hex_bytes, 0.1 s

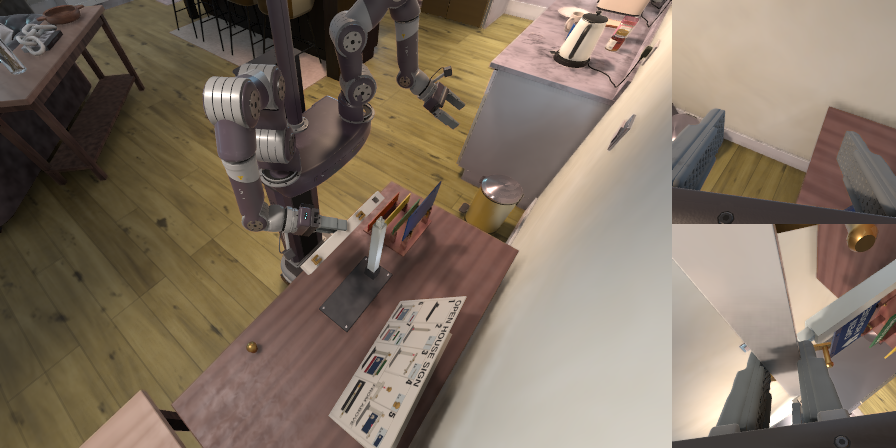R -4 669 468, 94 35 7, -35 89 29, 26. L 412 647 929, 82 50 -29, -39 10 -92, 94. Base. Camera 1071, -2 81 58, 100 2 0

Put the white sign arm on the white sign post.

85779F82991F80570CFFF802805802800800800000800800800
